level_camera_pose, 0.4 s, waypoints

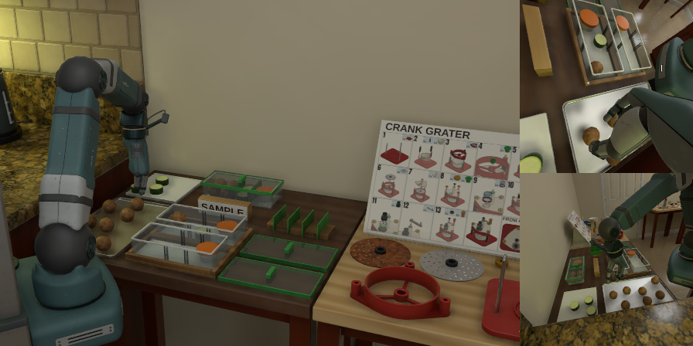R -328 705 1670, -14 88 45, 15 47 -87, 26, tips 15 19 124, 15 75 125, 6 44 74. Base. Camera 797, 0 38 93, 100 1 0
R418676667486588545515547413026t500500500i500500500m500500500 B500500500

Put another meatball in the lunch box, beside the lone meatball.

R415683671488589544513546412027
